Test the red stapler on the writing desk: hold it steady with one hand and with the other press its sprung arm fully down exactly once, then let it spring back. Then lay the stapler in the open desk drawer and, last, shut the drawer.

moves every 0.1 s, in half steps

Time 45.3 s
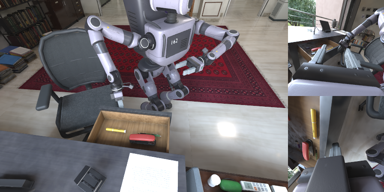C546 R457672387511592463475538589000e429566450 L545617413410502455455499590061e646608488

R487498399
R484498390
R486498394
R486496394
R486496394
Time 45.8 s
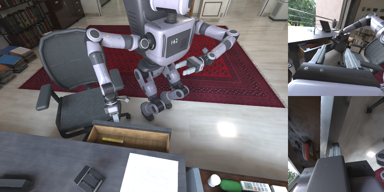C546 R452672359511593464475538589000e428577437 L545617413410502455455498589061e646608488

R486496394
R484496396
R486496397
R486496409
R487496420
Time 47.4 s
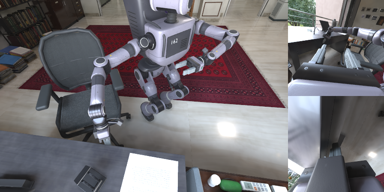C546 R447672326511593464474538589000e436609417 L545617414410502456455499590061e646608488

R502494521497500500517
R508486553497500500540
R510476583499500501540
R512464587500500500540e469402561
R510452580501500499540
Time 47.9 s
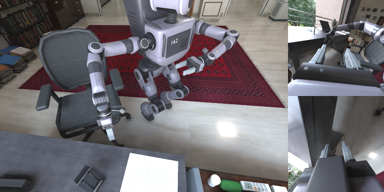C546 R450666341510592462474539588054e429592427 L545617413410502456456498590061e646608488

R508442568501500499540
R508444556501500499535
R508454545
R504474528
R500490511501500501500
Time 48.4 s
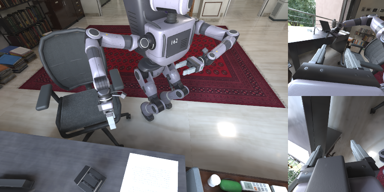C546 R451654352511592462475540588093e427578438 L545617413410502456456498590061e646608488

hold
hold
hold
hold
hold
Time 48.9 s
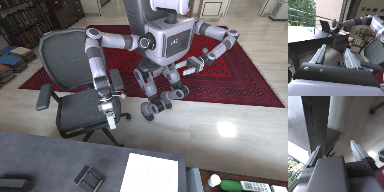C546 R451654352511592462475539588093e427578438 L545617413410502456456498590061e646608488

hold
hold
hold
hold
hold
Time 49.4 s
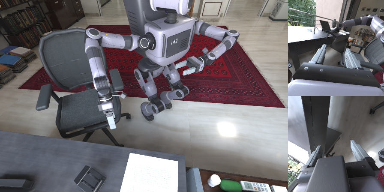C546 R451654352511592462475539588093e427578438 L545617413410502456455498590061e646608488

done
